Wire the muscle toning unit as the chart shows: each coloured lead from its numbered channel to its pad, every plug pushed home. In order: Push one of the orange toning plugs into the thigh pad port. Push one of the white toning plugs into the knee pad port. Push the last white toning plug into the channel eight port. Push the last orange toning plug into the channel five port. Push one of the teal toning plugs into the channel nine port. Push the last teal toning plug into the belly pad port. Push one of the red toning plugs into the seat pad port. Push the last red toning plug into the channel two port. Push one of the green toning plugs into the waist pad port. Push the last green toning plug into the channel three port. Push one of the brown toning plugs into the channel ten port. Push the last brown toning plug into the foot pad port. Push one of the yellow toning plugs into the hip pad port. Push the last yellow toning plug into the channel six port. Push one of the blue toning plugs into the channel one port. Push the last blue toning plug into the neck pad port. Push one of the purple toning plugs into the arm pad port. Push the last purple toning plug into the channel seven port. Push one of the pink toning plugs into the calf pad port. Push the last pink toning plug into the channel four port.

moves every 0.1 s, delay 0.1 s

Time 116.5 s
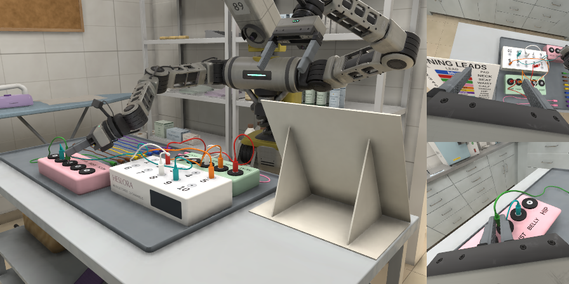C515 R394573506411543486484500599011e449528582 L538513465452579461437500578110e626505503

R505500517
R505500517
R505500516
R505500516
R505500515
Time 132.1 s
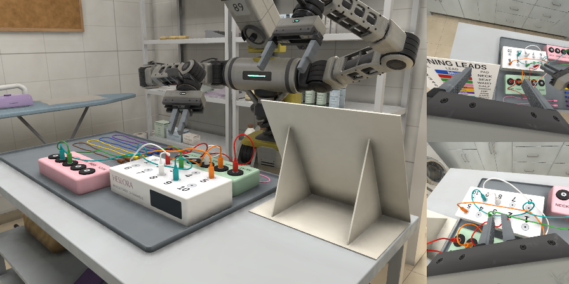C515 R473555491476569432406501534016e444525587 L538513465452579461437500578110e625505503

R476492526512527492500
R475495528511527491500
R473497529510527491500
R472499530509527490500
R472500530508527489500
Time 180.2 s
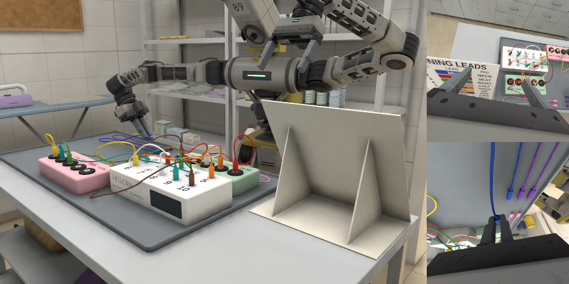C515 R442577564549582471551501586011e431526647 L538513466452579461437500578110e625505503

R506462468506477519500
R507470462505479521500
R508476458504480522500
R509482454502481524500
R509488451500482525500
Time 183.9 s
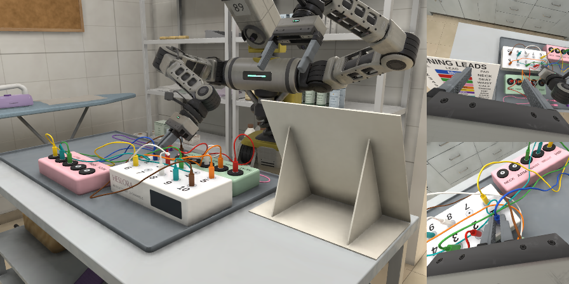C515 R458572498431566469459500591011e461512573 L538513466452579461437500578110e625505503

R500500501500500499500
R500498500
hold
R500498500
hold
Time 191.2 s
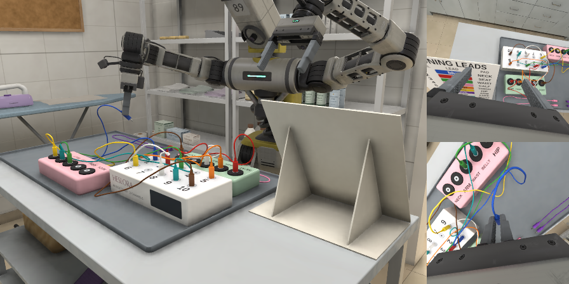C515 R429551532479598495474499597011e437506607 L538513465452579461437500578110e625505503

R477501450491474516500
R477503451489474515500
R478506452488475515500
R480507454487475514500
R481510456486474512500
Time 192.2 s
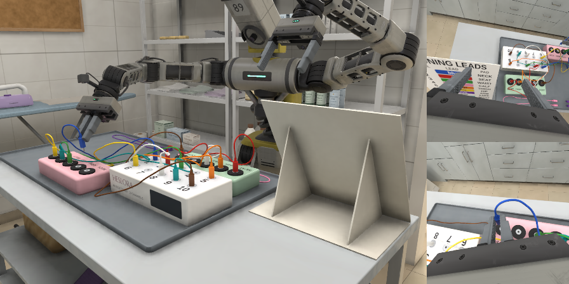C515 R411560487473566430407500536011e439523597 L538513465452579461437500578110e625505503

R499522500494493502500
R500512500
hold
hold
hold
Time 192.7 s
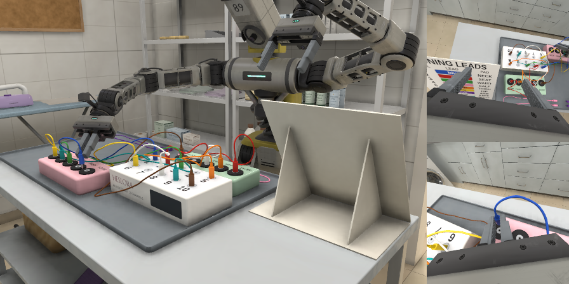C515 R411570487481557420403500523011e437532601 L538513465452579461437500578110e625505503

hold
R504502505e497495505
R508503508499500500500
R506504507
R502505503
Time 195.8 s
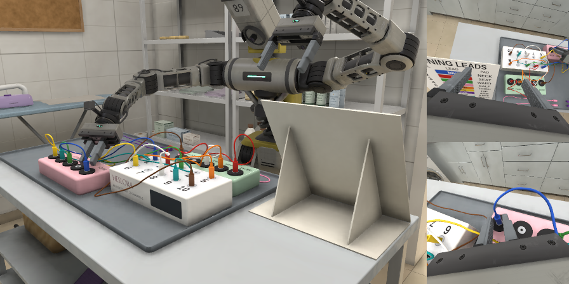C515 R413576489481556420403500523021e435533603 L538513465452579461437500578110e625506503

R506475519506504498500
R507467520512508496496
R509461520517513494500e502464496
R511462522520518492500e507461488
R515470528520521490500
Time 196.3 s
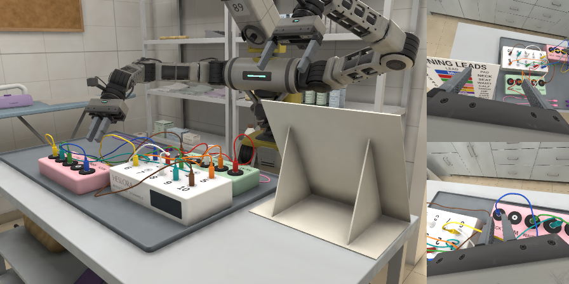C515 R416560500474571435407501537017e434522608 L538513465452579461437500578110e625505503

R519481535519522489500
R521488539516523489500
R522491541514524489500
R522495543512525488500
R523497545511526487500
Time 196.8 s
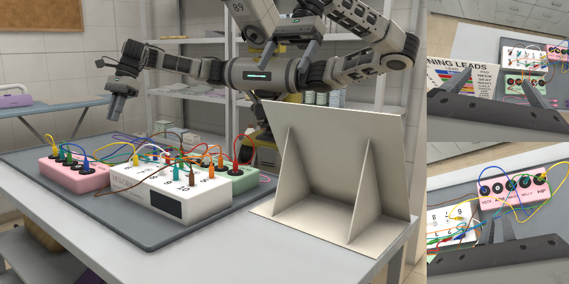C515 R426551519470591470430500572017e436509607 L538513465452579461437500578110e625505503

R524499546509527488500e498491515
R525500547507528488500
R525500547505528488500
R524500547504528489500
R524501547503529490500
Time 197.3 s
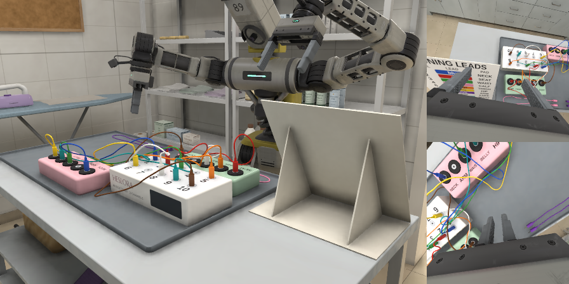C515 R437551544482598494473501596017e434506616 L538513465452579461437500578110e625505503

R524502547502529490500
R524503546500529490500
R524504545499529491500
R523507543499529492500e501507540
R522512540499530493500
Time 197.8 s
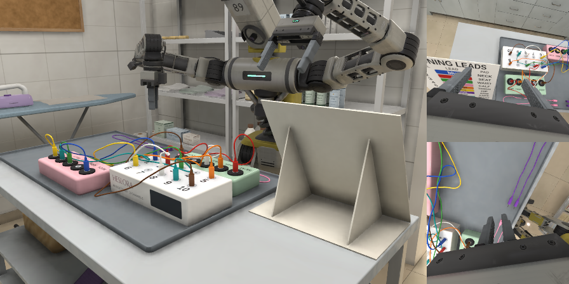C515 R449552568497600500525501597017e432509634 L538513465452579461437500578110e625505503

R519523535498530494500
R515532528498528495500
R509531518499522496500
R505523509499516497500
R502513503
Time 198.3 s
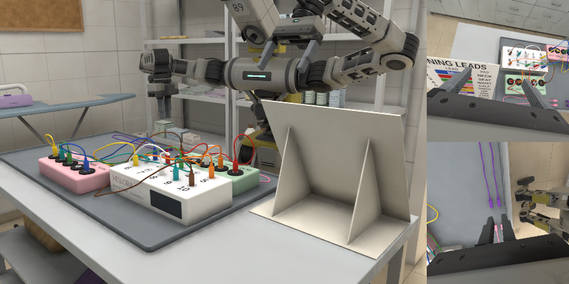C515 R456565583504600496567500575017e433517653 L538513466452579461437500578110e625505503

hold
R500500500500500500500
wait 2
R500509499494500495500
R500519499489500489500
R499524501487500487500
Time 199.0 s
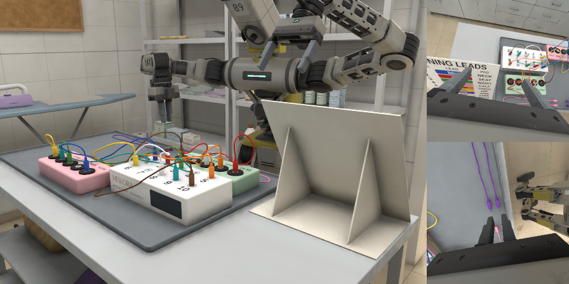C515 R457568583508599492570500572017e434520657 L538513465452579461437500578110e625505503

R499523500487500487500
R500523500487500487500
R500523500487500487500
R500523500487500487500
R499523500487501488500
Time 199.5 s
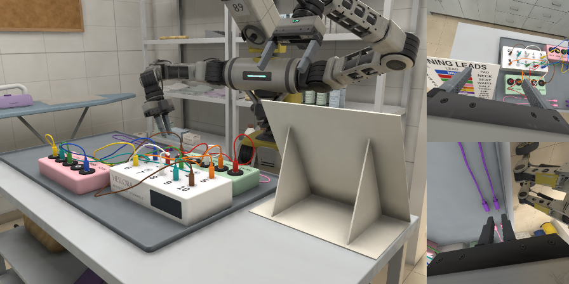C515 R457581583531590470570499572017e440527671 L538513465452579461437500578110e625505503

R499522500492501493500
R500521501
R500515500
R500509500
hold
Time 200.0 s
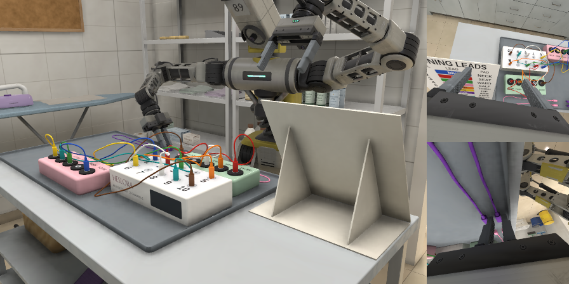C515 R456592583541582460570500571017e442528674 L538513465452579461437500578110e625505503

R500501500500500500483
hold
hold
hold
R500499500
R500493500501499501500
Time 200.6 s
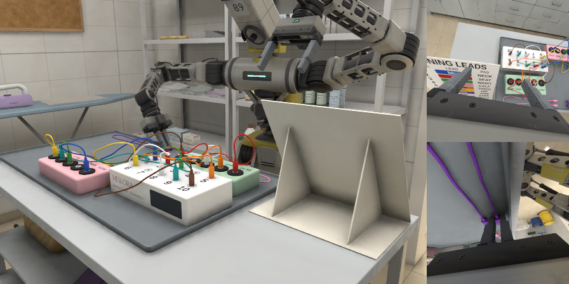C515 R456593583541582460570500571011e442528674 L538513465452579461437500578110e625505503

R499483498502496503500
R496469494506490507500
R493457489509484510500
R491449486510482513500e479482461 Le500500500
R490447484510481515500
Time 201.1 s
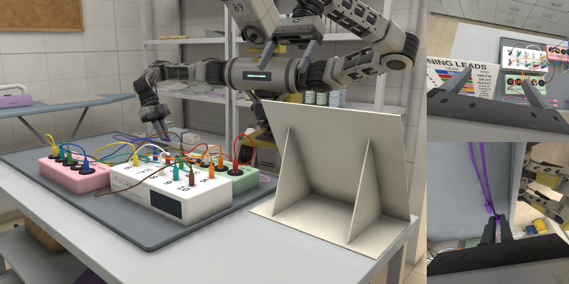C515 R455581581538588472560500580011e439527668 L538513466452579461437500578110e625505503

R486452480509481516500
R483461475508481516500
R480469469506481516500
R477476466505480517500
R475482463504480518500e501478452
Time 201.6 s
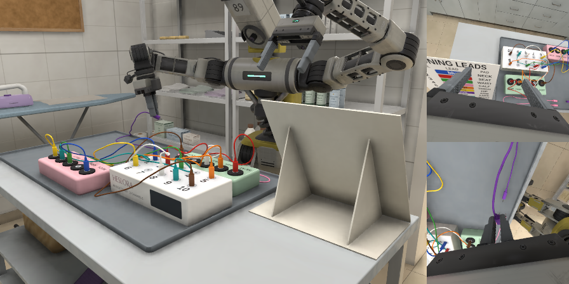C515 R447557569516599495529500596011e431513643 L538513465452579461437500578110e625505503

R473486460502481518500e505479455
R471491457501481518500
R468496454500481518500
R467500452498481518500
R467501452497481518500
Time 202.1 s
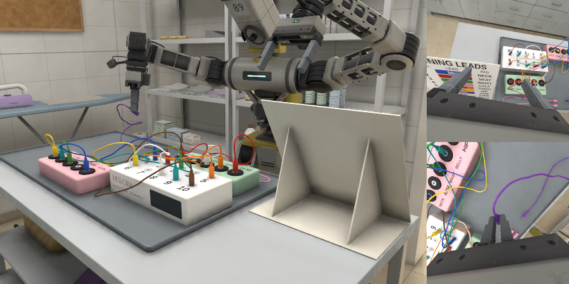C515 R433550547485599500493499600011e434504618 L538513465452579461437500578110e625505503

R466502452495480518500
R466502452494480518500
R467504453493480517500
R468506454492480517500e504507484
R468508455490480516500
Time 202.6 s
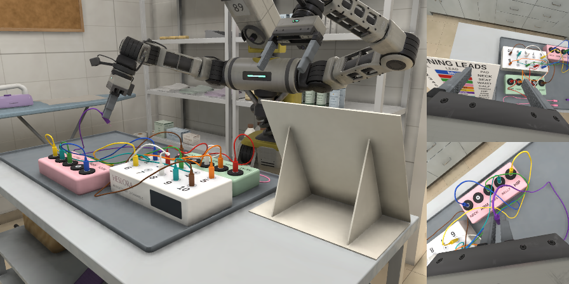C515 R416551521458589482459500591011e439506603 L538513465452579461437500578110e625505503

R469509457489480516500
R472514461488480515500
R477520467488481514500
R484528479487482512500
R492533491488484510500
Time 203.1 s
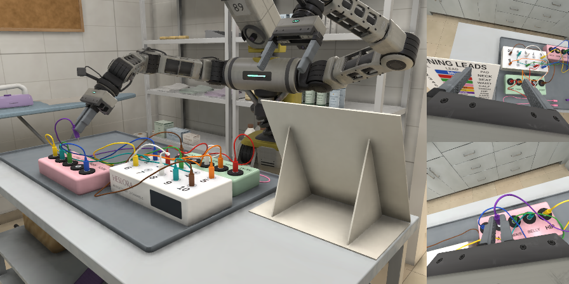C515 R402557499448569450430499571011e439514598 L538513465452579461437500578110e625505503

R498531499492489506500
R500524501496494502500
R501513500
hold
hold
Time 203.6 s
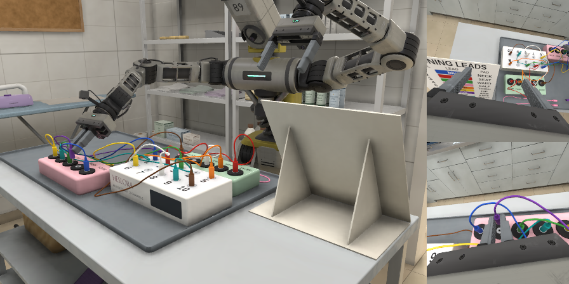C515 R401570497452557434419500559011e435523603 L538513465452579461437500578110e625505503

hold
hold
R505503503499500501500
R510505505499500502500
R508506504
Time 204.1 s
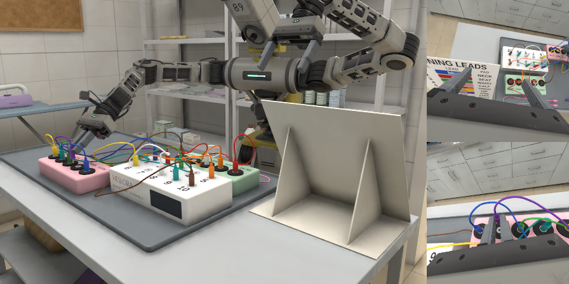C515 R401570497452557433419500559011e435523604 L538513465452579461437500578110e625505503

R503506501
R501508500e501500497
R501509500
R500511500
R499515501501500499500
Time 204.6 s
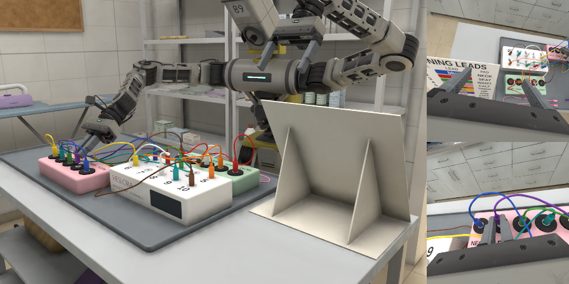C515 R404573498451556433419500559011e435524605 L538514465452579461437500578110e625506503

R499518501502501498500
R499518502503501498500
R499520503
hold
R500509502503500499500
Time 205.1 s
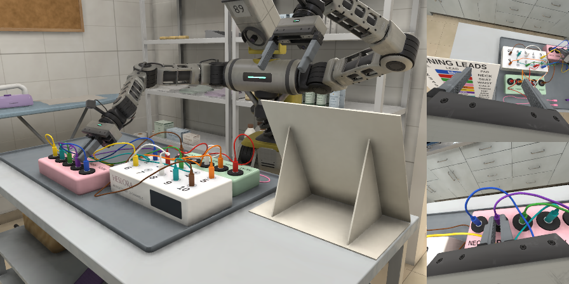C515 R403576498451555433419500559011e435526604 L538513466452579461437500578110e625506503

R500502501502500499500
R500498500501500500500
R500497500
R500496500
R500496500500500500500
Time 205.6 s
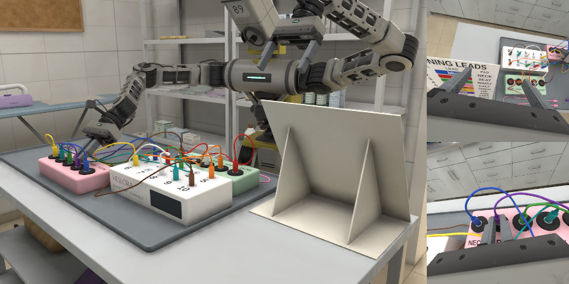C515 R403576498451556433419500559011e435526604 L538514465452579461437500578110e625506503

hold
hold
R500504501500500500500
R500511502501500499500
R500514503
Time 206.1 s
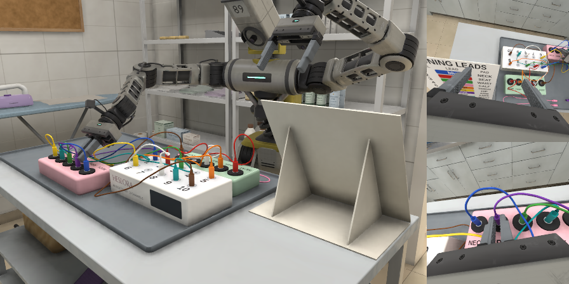C515 R403576498451556433419500559011e435526604 L538513466452579461437500578110e625506503

R500515503
R500509502502500499500
R500503501502500500510
R500501500501500500500
hold
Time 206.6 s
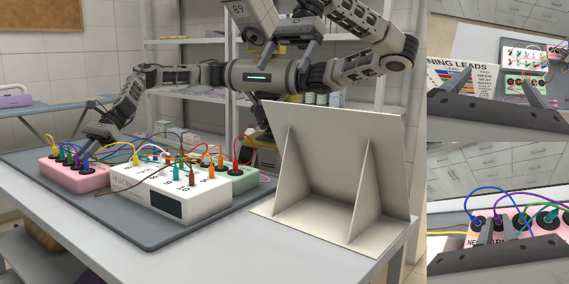C515 R403577498451556433419500559021e435527605 L538514465452579461437500578110e625506503

hold
R501500501
R505494507
R509486513501501499500
R512473517503507497500
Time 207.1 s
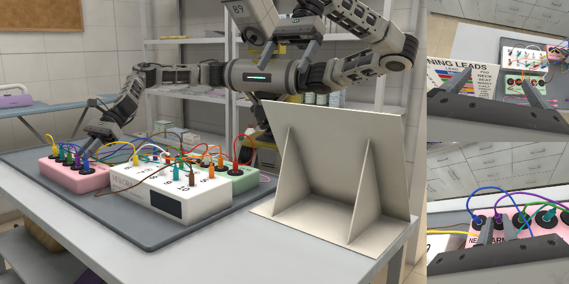C515 R405574500451556433419500559021e434526606 L538513465452579461437500578110e625506503

R513465518507513494506e502472502
R514460520510519490500e506468494
R516461524511523488500e509470488
R520471531511525486500e509474491
R524482538510525485500
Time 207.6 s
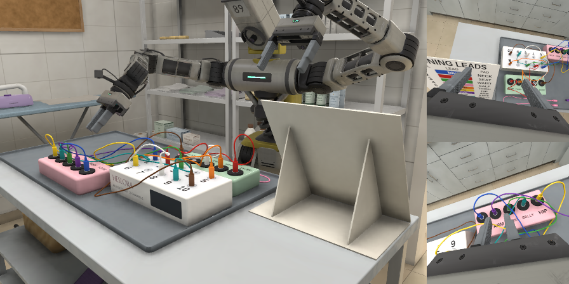C515 R411558510445569454437501577027e435513607 L538513465452579461437500578110e625506503

R527488541509525483500
R527491543507525483500
R528495546506525483500
R529499548504526482500
R530500549502526482500e494498523
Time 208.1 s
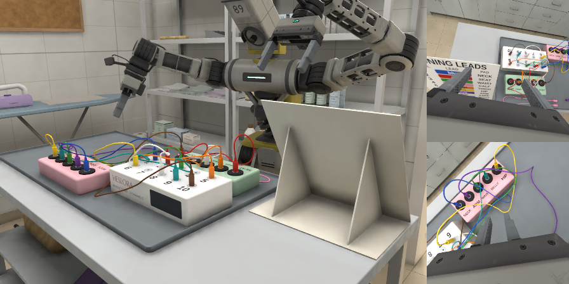C515 R426551534458590491481501598027e437506609 L538513465452579461437500578110e625506503

R530501549501525482500e493500529
R530502548500525481500e493504534
R530504547498526481500
R529507546496526482500
R527511544494525483500
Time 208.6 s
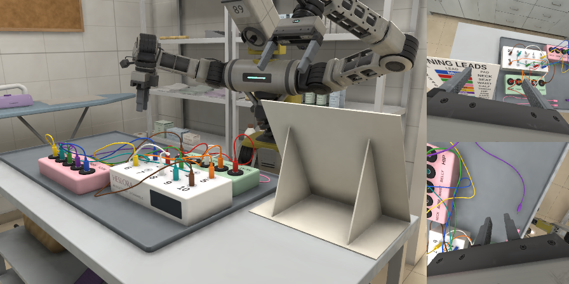C515 R441552560488599503527501596027e433508625 L538513465452579461437500578110e625506503

R524522538493525483500
R519532530492524484500
R513532520493520487500
R507525511495514492500
R503514504498507496500
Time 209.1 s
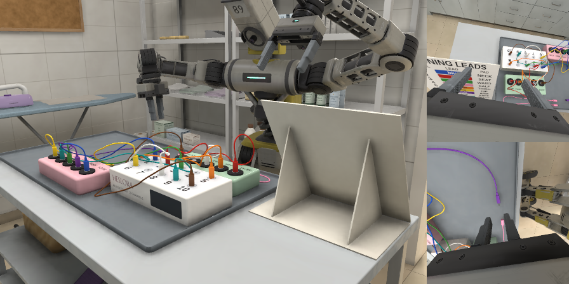C515 R450565576513599489563500578027e432519651 L538513466452579461437500578110e625506503

hold
hold
hold
R499514500494500494500
R499527500489500488500
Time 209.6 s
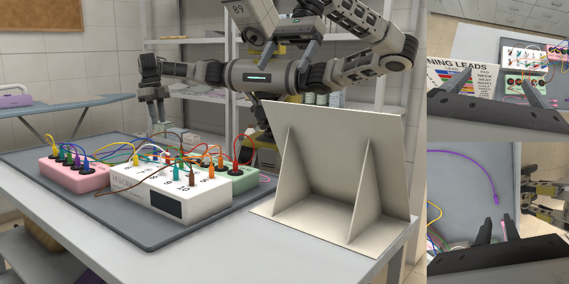C515 R451567576515598487565500576027e433521654 L538513465452579461437500578110e625506503

R499534501487500486500
R499533501487499486500
R500533501487499486500
R499532500488500487500
R499527500492500492500
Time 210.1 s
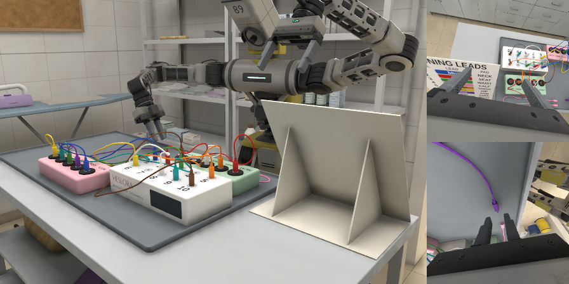C515 R450585576540585467565500576027e437528665 L538513465452579461437500578110e625506503

R499520500
R500513500
R500507500500501500473
R500503500
hold
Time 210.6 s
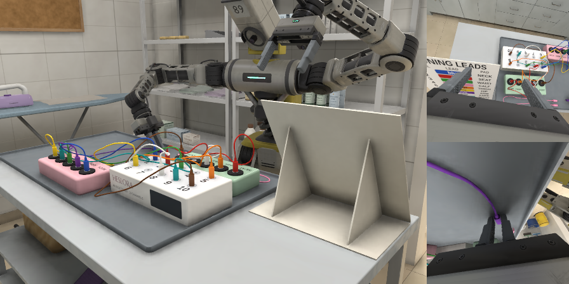C515 R450593576544582462565500576015e438530666 L538513465452579461437500578110e625506503

hold
R500499500501499500500
R500492500502498502500
R500482498503496504500
R501466492506490508500e492491483
R501453485509485512500e486483468 Le501498501
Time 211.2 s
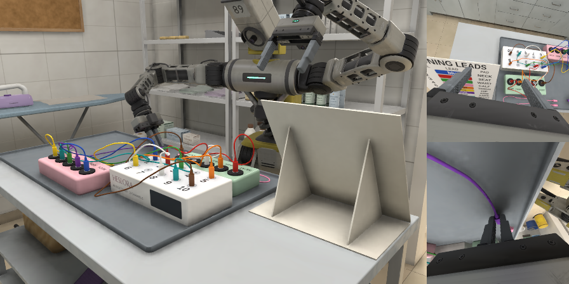C515 R450589576542584466563500578011e437529665 L538513465452579461437500578110e625506503

R500446481510482515500
R500445479510482517500
R501452473508482517500
R501462465507482518500
R501471459506481518500
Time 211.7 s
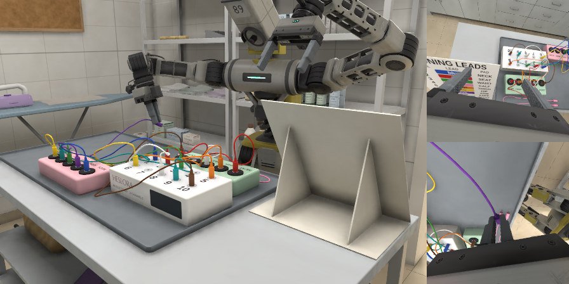C515 R450563566524597490536500593011e431518643 L538513465452579461437500578110e625506503

R501477455505482519500
R501483452503482519500
R501488448501482519500e519478444
R501494443500481519500
R500498440499481519500
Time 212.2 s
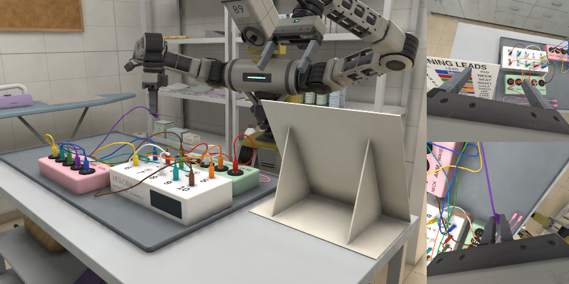C515 R451551542491600501503499600011e437505610 L538513465452579461437500578110e625506503

R500501439497481519500
R500501438495482519500
R501501438494481519500
R501502439493481519500
R500504440492481518500
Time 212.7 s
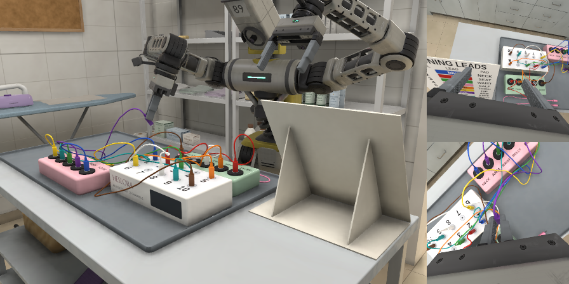C515 R453550510460591488470500595011e453502585 L538513465452579461437500578110e625506503

R500505442491481518500
R500508446490481517500
R500512452489481516500
R499522467488482515500
R499530482488483513500
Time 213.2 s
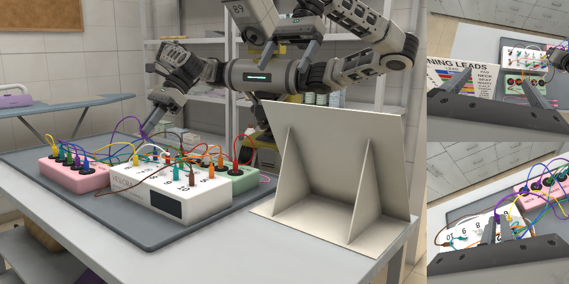C515 R454554481443571458440499580011e464508572 L538513465452579461437500578110e625506503

R499531494492489507500
R500525499497495502500e495508502
R500514500499498501500
hold
R500501501
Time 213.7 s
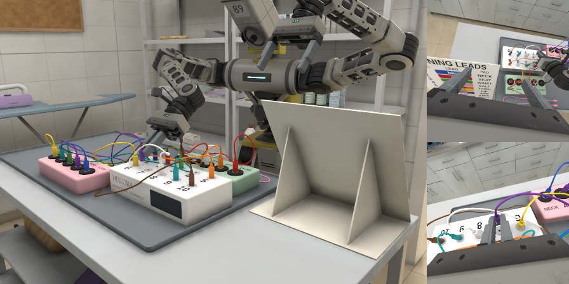C515 R454566476443557440427500569011e461513573 L538513465452579461437500578110e625506503

hold
hold
hold
hold
hold
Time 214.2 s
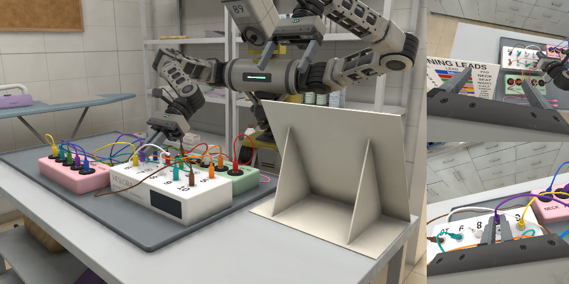C515 R454566476444557440427500569011e461513573 L538513465452579461437500578110e625506503

hold
R506503502
R511506503
R509507502
R503506501
R500507501
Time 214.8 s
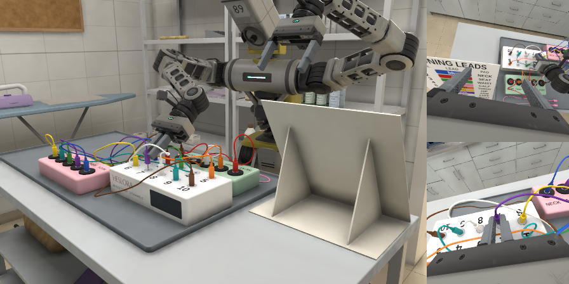C515 R457568477443557440427500569011e461514573 L538513465452579461437500578110e625506503

R500508500
R500511500
R500514500
R500516500502500499500
R501516501503500497500
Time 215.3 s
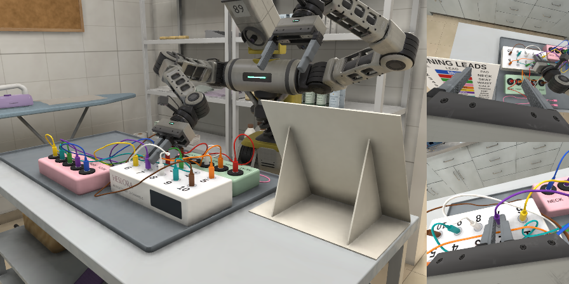C515 R457571477443556440427500569011e462516572 L538513466452579461437500578110e625506503

R501518502
R502514502
R501508501502500498500
R500502500502500499500
R500499500
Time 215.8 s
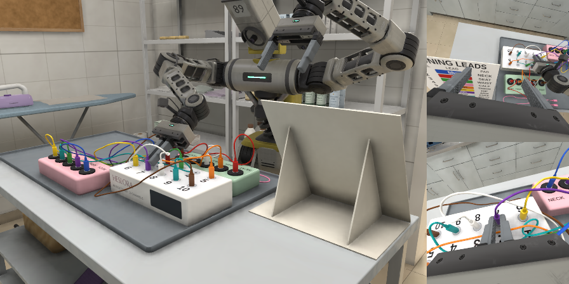C515 R457572477443556440428500569011e462517572 L538513466452579461437500578110e625506503

R500497500501500500500
R500497500500500500500
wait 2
R500504501500500500500
R501510501501500499500
R502513502
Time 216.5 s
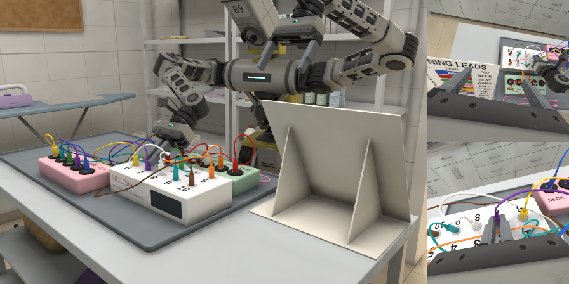C515 R457572477443557441428500569011e461517572 L538513465452579461437500578110e625506503

hold
R501508501
R500503500501499499510
R500502500
hold
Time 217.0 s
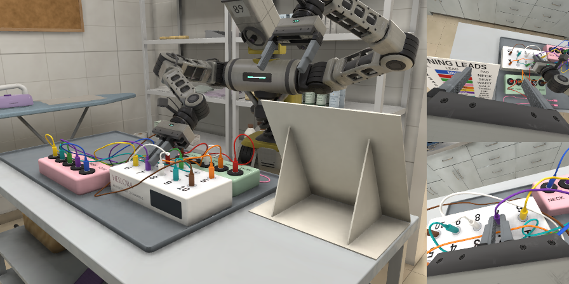C515 R457572477443556440427500569013e461517572 L538513466452579461437500578110e625506503

R500500500
R501499501
R505494505
R510486511e498484505
R512475516503495497500
